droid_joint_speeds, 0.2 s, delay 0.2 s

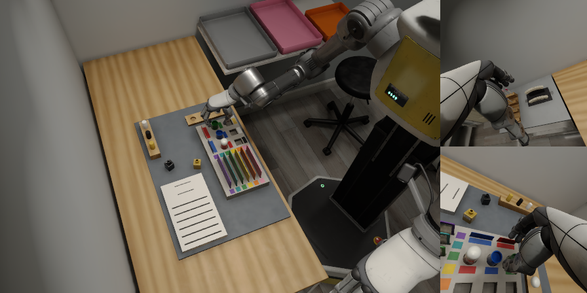R joints -14 29 0 124 3 -79 48, 438 -474 119, 4 2 -100, 81 -59 2, 44, tips 14 21 134, 26 81 136, 7 81 135, -11 43 71. L joints 72 58 -36 117 66 -103 62, 648 224 557, 0 0 -100, -100 0 0, 104, tips 9 10 133, 25 -112 135, 7 -113 135, -11 -113 131. Torso joints 868. Base. Camera 920 199 1156, -34 -46 -82, -81 59 0

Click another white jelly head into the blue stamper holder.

[-0.07, 0.12, 0.26, -0.44, 0.17, 0.32, -0.01, 0.58, 0.000, 0.000, 0.000, 0.000, 0.000, 0.000, 0.000, 0.000, 0.000, 0.000, 0.000, 0.000, 0.00, 0.00, 0.00, -0.01, 0.00, 0.00, 0.00, 0.00, 0.000, 0.000, 0.000, 0.000, 0.000, 0.000, 0.000, 0.000, 0.000, 0.000, 0.000, 0.000, -0.003, 0.000, 0.000, 0.00]
